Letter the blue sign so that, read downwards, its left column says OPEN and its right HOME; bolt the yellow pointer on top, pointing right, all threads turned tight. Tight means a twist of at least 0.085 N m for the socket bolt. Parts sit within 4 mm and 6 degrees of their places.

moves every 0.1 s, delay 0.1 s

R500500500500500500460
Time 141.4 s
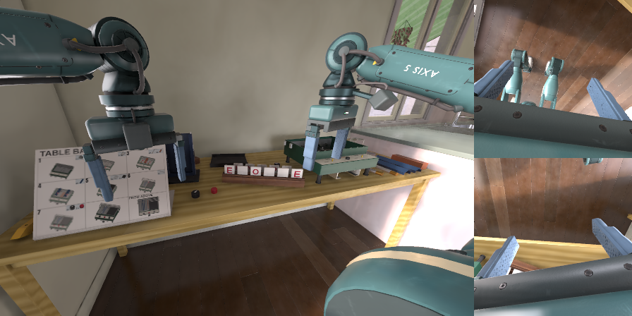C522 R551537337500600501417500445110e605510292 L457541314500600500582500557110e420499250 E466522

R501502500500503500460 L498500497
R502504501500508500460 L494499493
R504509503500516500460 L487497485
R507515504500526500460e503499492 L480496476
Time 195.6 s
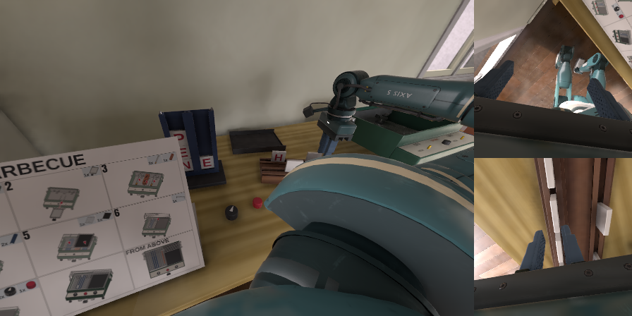C536 R573576359499600500498500600026e605521292 L400524216500600500564500577110e403503150 E450536

hold
hold
R499500500
R495503501500502500500
R491508502500504500500
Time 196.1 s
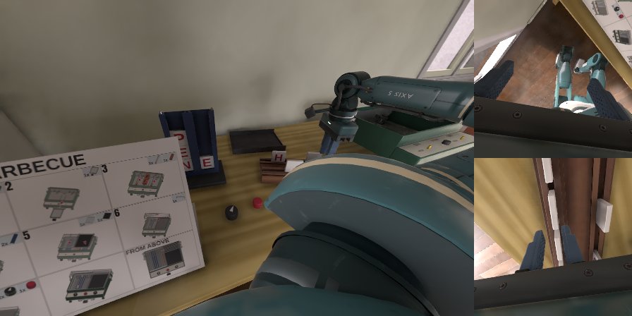C536 R574577359500600500499500600026e605520291 L400524216500600500564500577110e403503150 E450536

R489516503500505500500
R489522503500505500500
R493521502500503500500
R497515501
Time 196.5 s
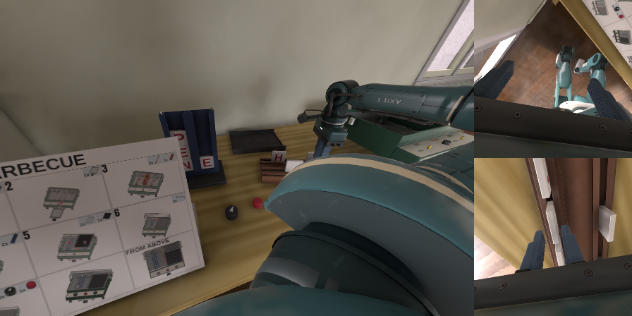C536 R570583360500600500506500600026e604521295 L400524216500600500564500577110e403503150 E450536

R500508500
hold
hold
R500499500500500500474
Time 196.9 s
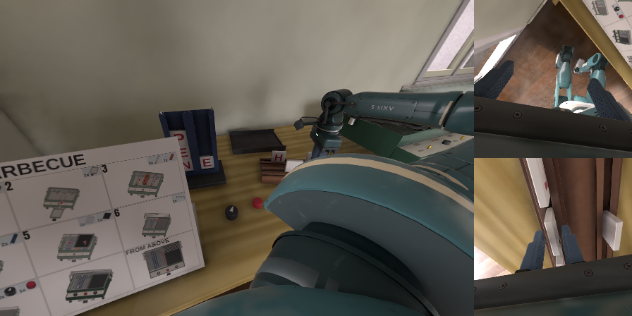C536 R569587360500600500507500600026e604521296 L400524216500600500564500577110e403503150 E450536

hold
R500500500
hold
hold
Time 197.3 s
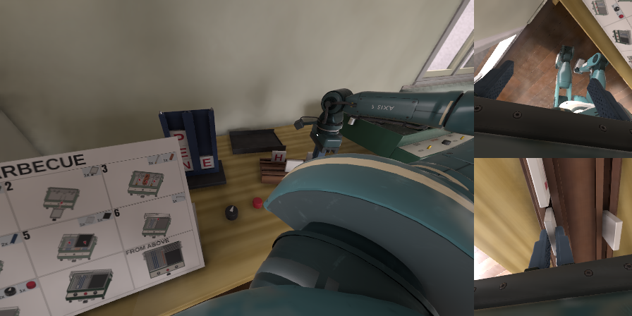C536 R569587360500600500507500600009e604521296 L400524216500600500564500577110e403503150 E450536

hold
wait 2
R500495500
R500487500
R500473500
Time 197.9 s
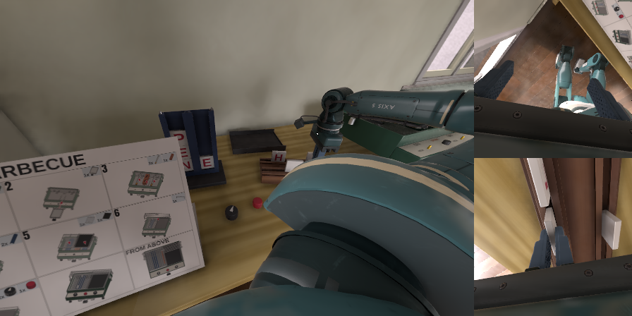C536 R569586360500600500507500600009e604521296 L400524216500600500564500577110e403503150 E450536

R499462500e500497498
R494458500500499500500e499497502
R487458501500498500500
R478459501500497500500
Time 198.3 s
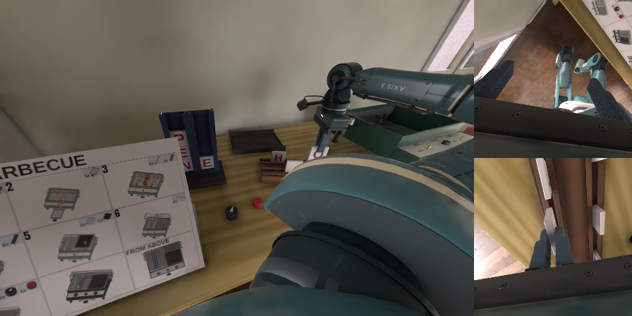C536 R567570360500600500505500600009e604520295 L400524216500600500564500577110e403503150 E450536

R469461501500497500500e489487518
R463465502499497500500e484479520
R459468502499497500500e480473519
R457472502500497501500e479476520
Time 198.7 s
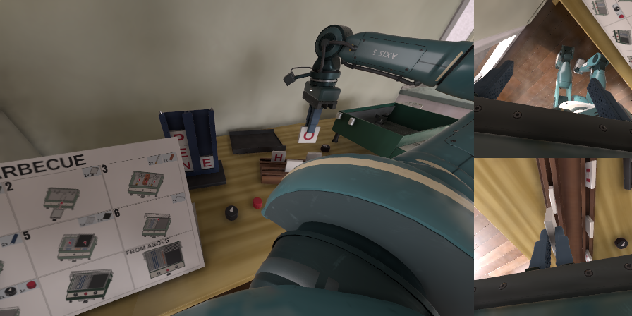C536 R553552361501600499501501600009e599513302 L400524216500600500563500577110e403503150 E450536

R455474501500497501500e476474518
R454476502500497501500e473475519
R453478502501497501500e472479520
R452480502501497501500e470481519
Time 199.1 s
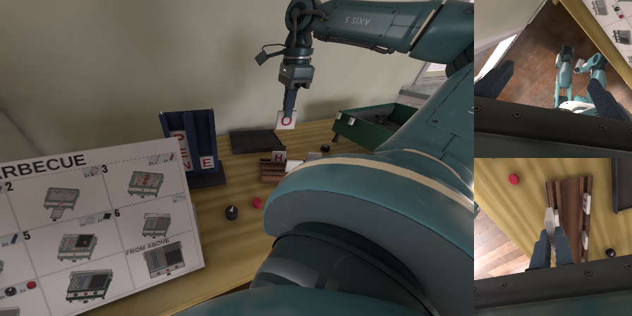C536 R533541361501600499496501600009e588502311 L400524216500600500564500577110e403503150 E450536

R452481503500497501500e466478517
R451482503500497501500
R451483503501497501500e461480513
R451484503501497501500e459482511
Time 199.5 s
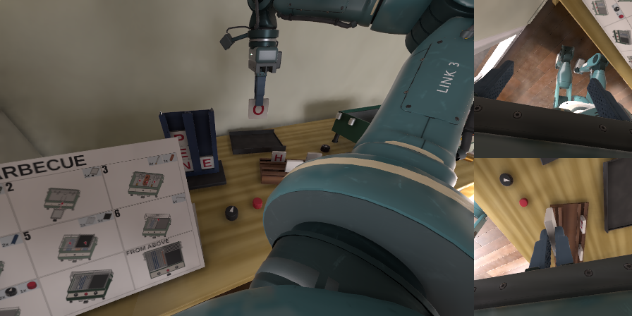C536 R511533362500600499491501600009e573493319 L400524216500600500564500577110e403503150 E450536

R450486503e456482509
R449487503501497500500e455488511
R449488503501497500500e457498516
R449490503500497501500e456502516
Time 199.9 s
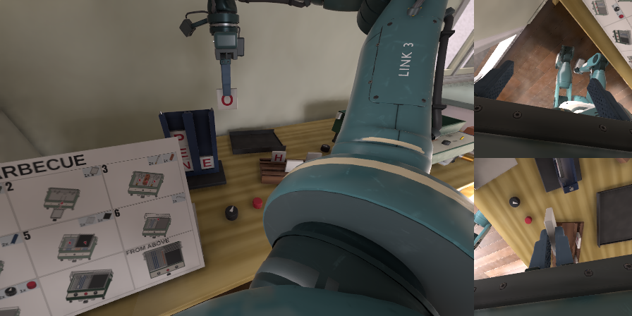C536 R489527363501600500486500599009e554486323 L400524216500600500564500577110e403503150 E450536

R449492503500497501500e455504515
R451494502501497500500e455505511
R454496503501497500500e456509510
R462499502e464517513
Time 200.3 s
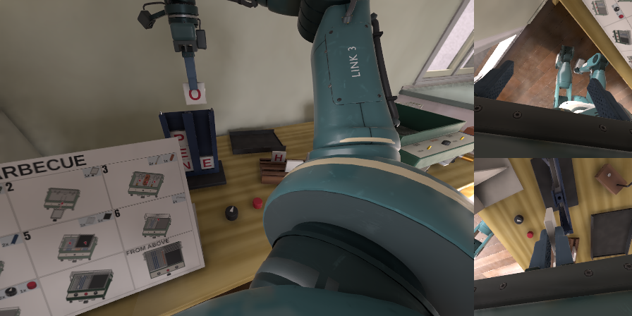C536 R467524363501600500482500598009e534487330 L400524216500600500564500577110e403503150 E450536

R471503502500498500500e474523515
R477504501e477526517
R480505501500499501500e479528516
R485508501e486521511
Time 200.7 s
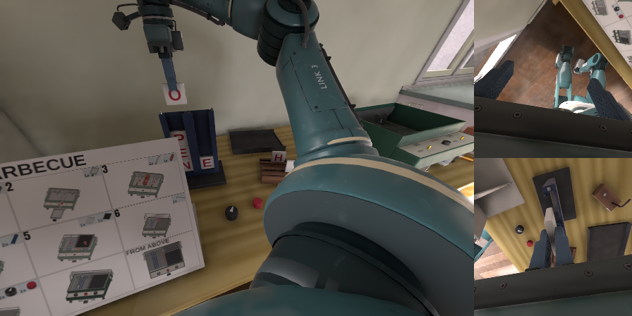C536 R454525364501600499479501598009e520496336 L400524216500600500564500577110e403503150 E450536

R491509501e493511506
R496505499501499500500
hold
hold
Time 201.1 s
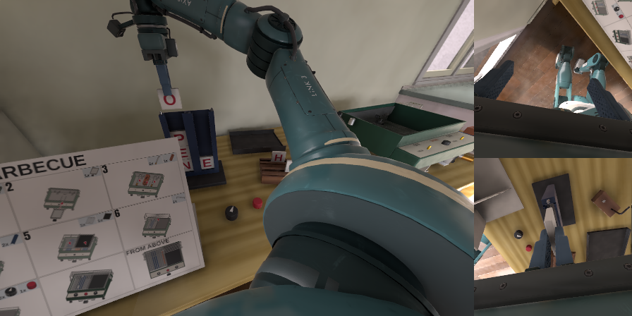C536 R451529364500600500478500598009e516502339 L400524216500600500564500577110e403503150 E450536

hold
R500504500
R500510501
R500514501e506500501
R500516500e507497499
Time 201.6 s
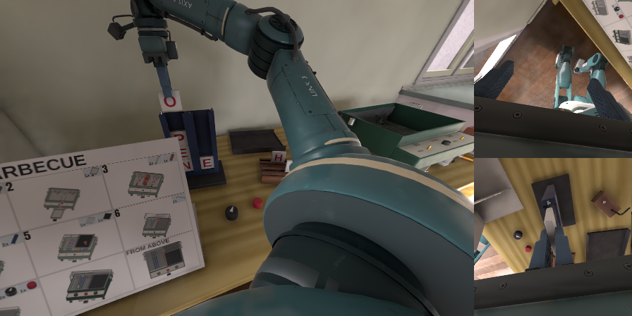C536 R451531364500600500478500598009e517503340 L400524216500600500564500577110e403503150 E450536

R500516499e507497500
R500517500e506501502
R500515500
R500512500
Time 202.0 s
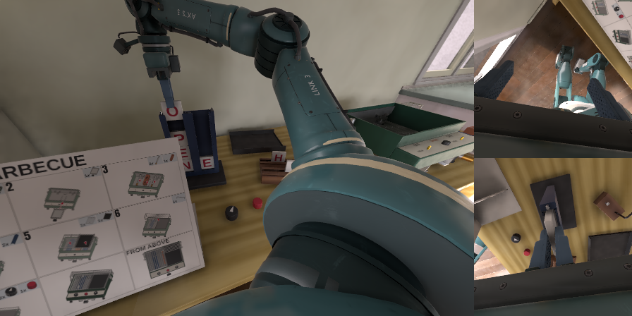C536 R451538364500600500478500598009e520502340 L400524216500600500564500577110e403503150 E450536

R500506500
hold
hold
R500500500500500500517
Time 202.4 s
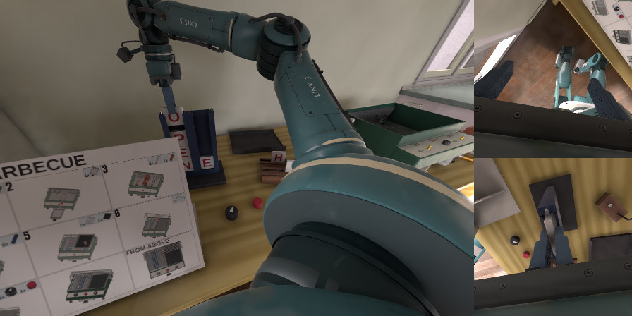C536 R451541364500600500478500598009e521503341 L400524216500600500564500577110e403503150 E450536

hold
R500499500
hold
R500499500
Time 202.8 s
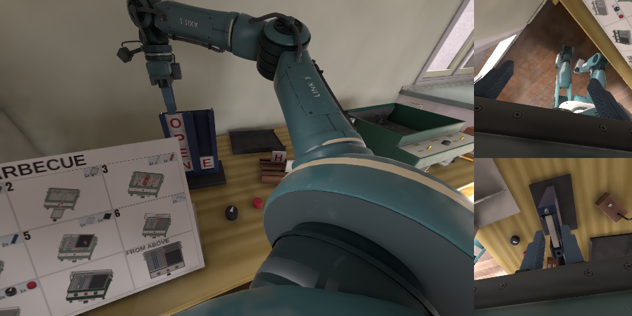C536 R451541364500600500478500598026e521503341 L400524216500600500564500577110e403503150 E450536

R500494500
R502488499
R509485493500501500500
R519487487
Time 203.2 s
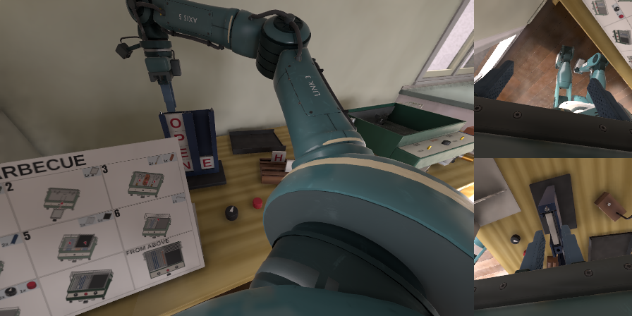C536 R451538364500600500478500598026e520502340 L400524216500600500564500577110e403503150 E450536

R533495483499501500500
R545503483499502500500e549507506
R550508485500503500500e554510503
R552512487e554511498
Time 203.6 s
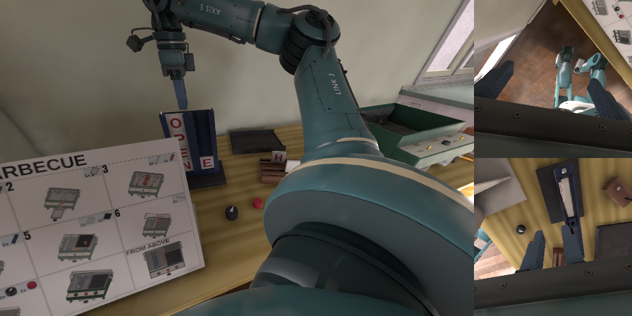C536 R465536358500600500480500598026e535502341 L400524216500600500564500577110e403503150 E450536

R552514489499502500500
R552515492499502500500e550523496
R552517494499502499500e547527494
R549517495500502499500e542531493
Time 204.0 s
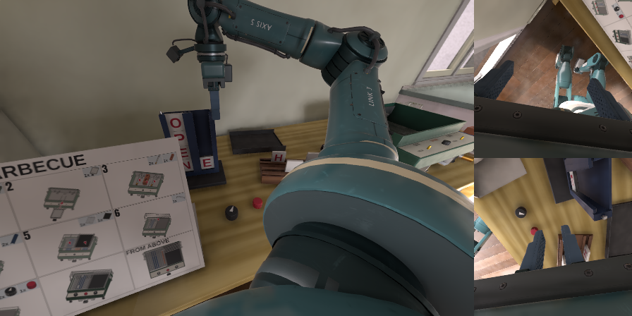C536 R487541353499600500484500599026e559509340 L400524216500600500564500577110e403503150 E450536

R539514497500502499500e531530495
R528510498
R523508499499501499500
R523507499e514523497
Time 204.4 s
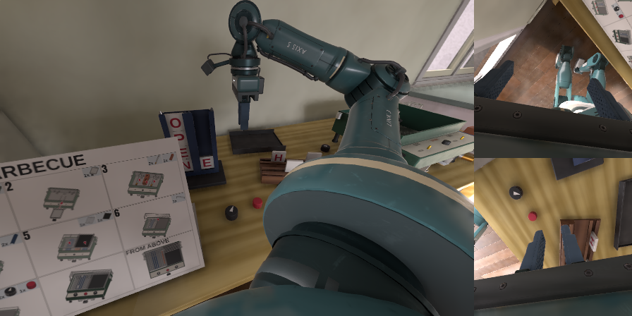C536 R504547352499600500486500599026e573522338 L400524216500600500564500577110e403503150 E450536

R521507499500501500500e514516494
R516506500e513508492
R513504500e511503492
R512504500500500499500e510500492
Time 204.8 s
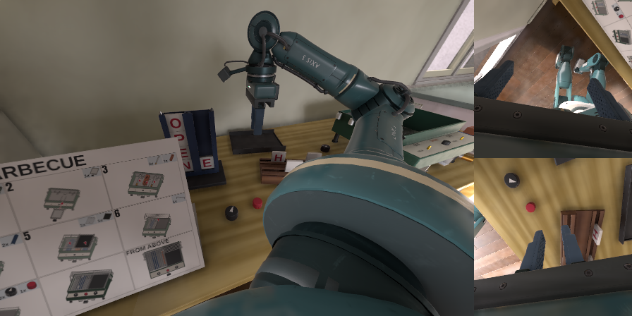C536 R513550352499600500488500599026e579530336 L400524216500600500563500577110e403503150 E450536

R513504500e510501492
R513505500e511502491
R513504500e513495487
R513504500500501500500
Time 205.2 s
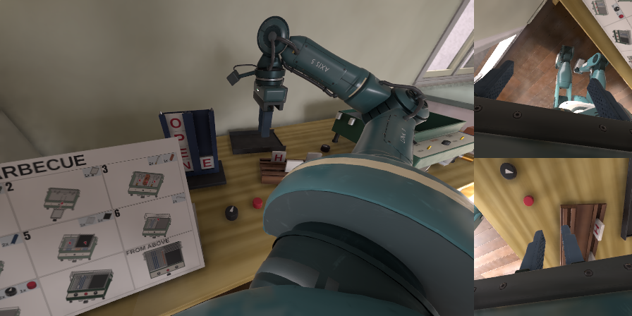C536 R519552352500600500488500599026e583531332 L400524216500600500564500577110e403503150 E450536

R523508500e523473467
R537514501500502499500e530464450
R548516501500503500500e528472445
R551517502500502500500
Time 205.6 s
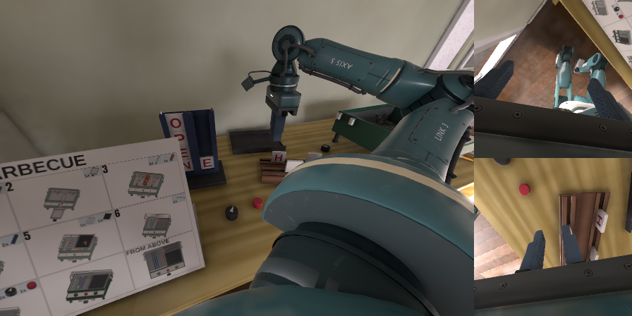C536 R530556352500600500490500600026e593520318 L400524216500600500564500577110e403503150 E450536

R551518504500502500500
R551518505500502500500
R552517505500502499500
R552517506500502499500e511510475
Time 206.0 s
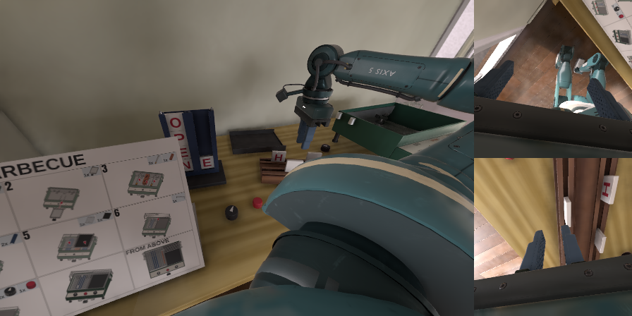C536 R552564354499600500494500600026e602517298 L400524216500600500564500577110e403503150 E450536

R551517507500502499500e509511480
R551517507500502499500e506508483
R549515506500503499500e504506487
R545513505
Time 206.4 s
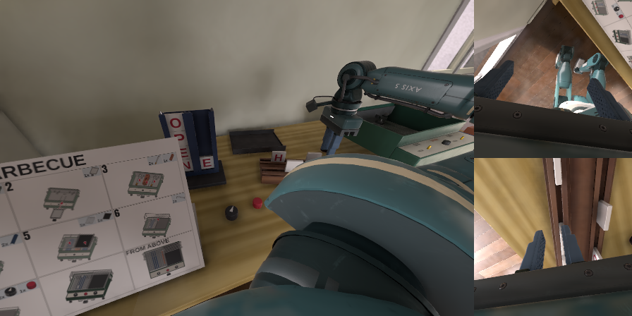C536 R575572356500600500497500600026e606521289 L400524216500600500564500577110e403503150 E450536

R537510504500501500500
R525507502500501500500
R513504501
R505501500
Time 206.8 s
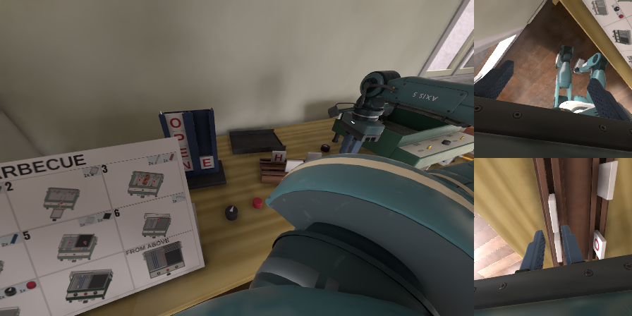C536 R591576358499600499499500600026e607523285 L400524216500600500564500577110e403503150 E450536

hold
hold
hold
R495503501500502500500
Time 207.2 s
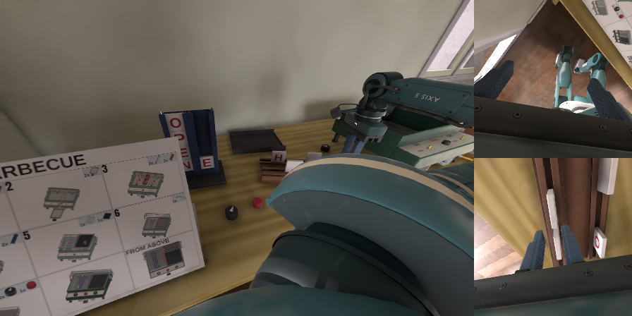C536 R592577358500600500499500600026e607523285 L400524216500600500564500577110e403503150 E450536

R490508502500504500500
R486516502500505500500
R486522502500505500500
R491521501500503500500
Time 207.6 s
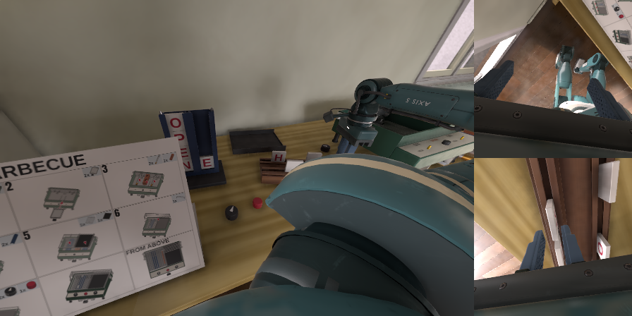C536 R588582359500600500505500600026e607523287 L400524216500600500564500577110e403503150 E450536

R497516501
R500509500
hold
hold
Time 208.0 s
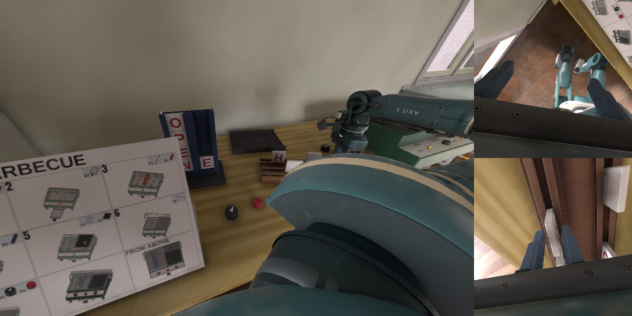C536 R587588359500600500507500600026e607524288 L400524216500600500564500577110e403503150 E450536

R500499500500500500475
hold
R500500500
hold
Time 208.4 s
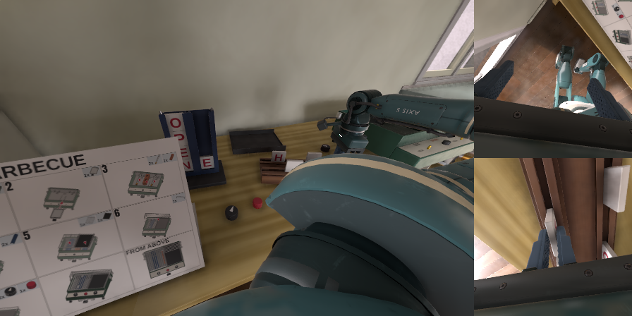C536 R587587359500600500507500600010e607524288 L400524216500600500564500577110e403503150 E450536

hold
hold
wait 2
R500494500
R500486500
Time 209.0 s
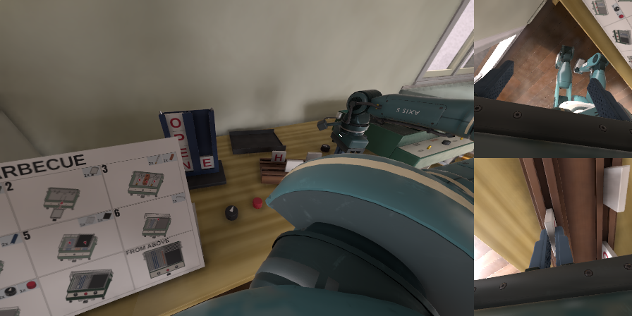C536 R587587359500600500507500600009e607524288 L400524216500600500564500577110e403503150 E450536

R500476500e500498498
R499469500500502500500
R493471501500508500500
R484476501500514500500
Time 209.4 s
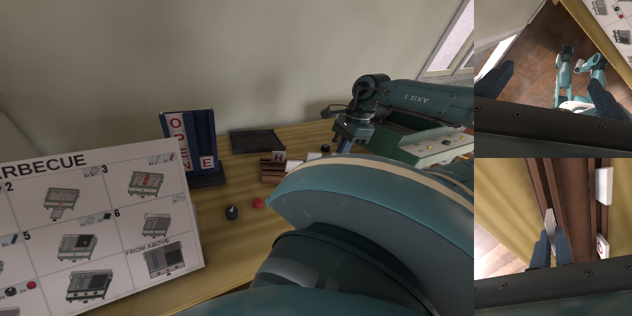C536 R586576359500600500510500600009e607523287 L400524216500600500564500577110e403503150 E450536

R472477502500522499500
R463474503500528500500
R457472504500531500500
R455472504500533500500
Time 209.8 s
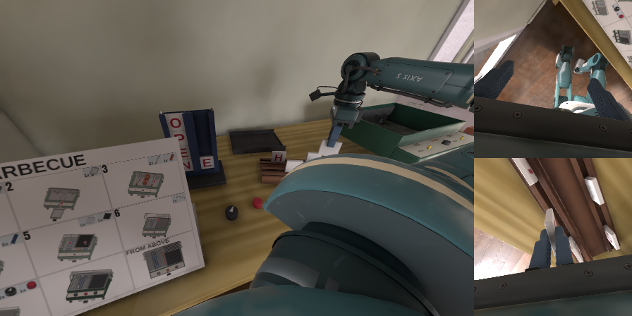C536 R573565360500600500544500590009e604517292 L400524216500600500564500577110e403503150 E450536

R454473504500533500500
R454474504500533500500
R454475504500534500500
R454475504501534501500
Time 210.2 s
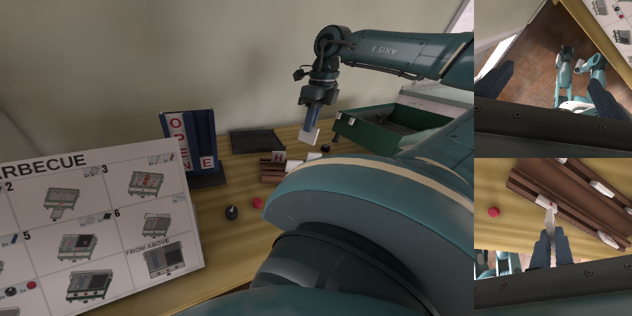C536 R552553362501600500581500558009e598510302 L400524216500600500564500577110e403503150 E450536

R454475504501534501500
R453475504500534500500
R453476505500533500500
R453477505501533500500
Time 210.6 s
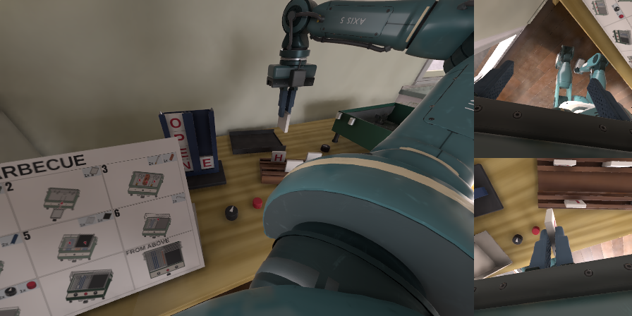C536 R532542363501600499599500511009e587500311 L400524216500600500564500577110e403503150 E450536

R452477504501534501500
R451477505501534501500e460477511
R451478506501534500500e461487517
R451480506501534500500e461492518
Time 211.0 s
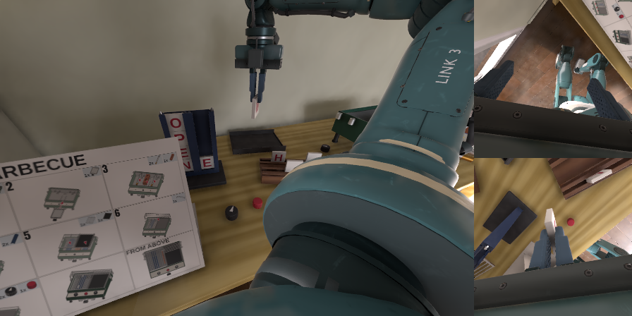C536 R510532365500600500593500462009e569488317 L400524216500600500564500577110e403503150 E450536

R450481505501533500500e459494516
R450483505501533500500e457496515
R449488505500533501500e455499515
R450493505500532501500e456502514
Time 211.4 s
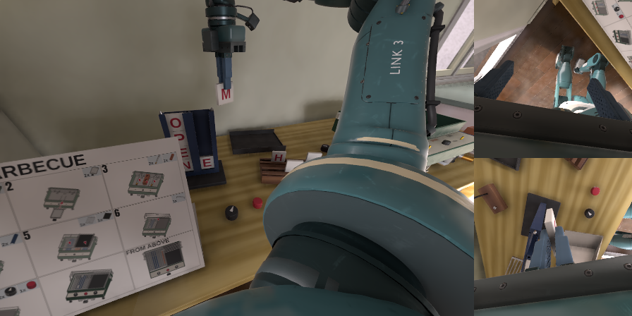C536 R488524367501600500563500422009e550485324 L400524216500600500564500577110e403503150 E450536

R457501504500529500500e463506513
R467509503501524500500e474509511
R481513502501516500500e488509509
R493512501500510501500e498506506
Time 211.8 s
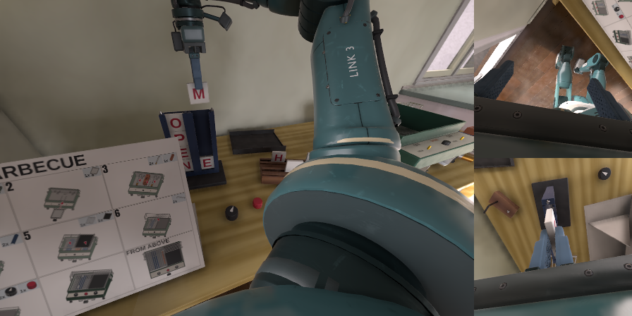C536 R471526368501600500528500404009e534487329 L400524216500600500563500577110e403503150 E450536

R499507500500505501500e502503503
hold
hold
R502504502500499500500
